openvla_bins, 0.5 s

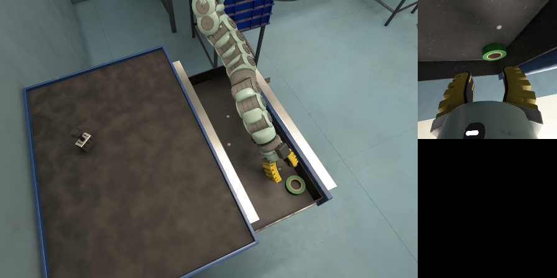R 231 97 775, 50 79 36, 74 -61 30, 51. Camera 820, -2 -45 -89

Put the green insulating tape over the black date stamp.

157 151 146 129 128 127 2
